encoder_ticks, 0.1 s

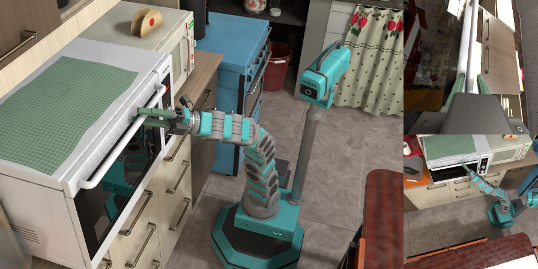R joints 22 7 -5 7 -62 14 -55, 599 -290 1254, 56 -74 38, 0 45 89, 29. Torso joints 117. Camera 1427 180 1970, -72 -25 -64, -33 94 0
2301,2125,1994,2124,1344,2202,1420,29,117

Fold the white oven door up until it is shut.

2311,2117,1983,2136,1341,2202,1456,69,117
